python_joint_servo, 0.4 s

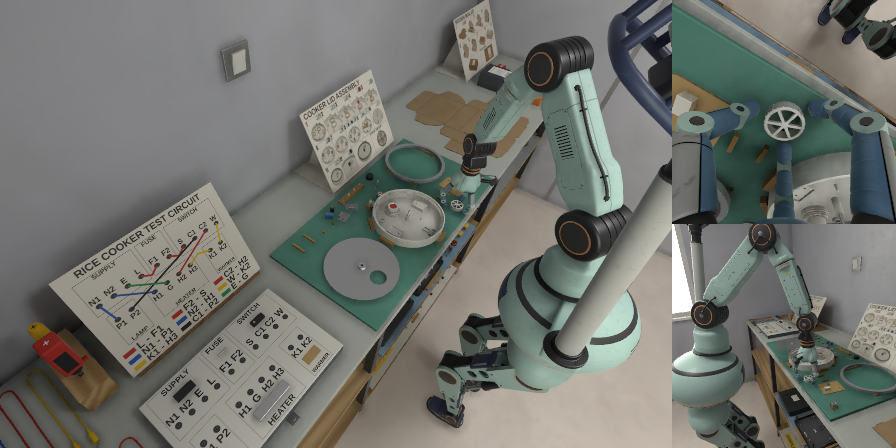R joints 30 33 123 11 19 -131, 330 -205 28, 0 0 -100, -1 100 0, 58, tips 0 -37 146, 32 19 147, -32 19 147. Torso joints 283. Base. Camera 99 831 967, 39 -54 -74, -79 -62 4
arm.servo_j([0.520, 0.569, 2.143, 0.191, 0.324, -2.282])
arm.gripper.move(0.058)
arm.move_thumb(0.000, -0.037, 0.146)
arm.move_index(0.032, 0.019, 0.147)
arm.move_middle(-0.032, 0.019, 0.147)
torso.move(0.283)
base.move(0.000, 0.000, 0.000)

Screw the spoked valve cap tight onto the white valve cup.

arm.gripper.move(0.047)
arm.move_thumb(0.000, -0.030, 0.146)
arm.move_index(0.027, 0.015, 0.147)
arm.move_middle(-0.027, 0.015, 0.147)
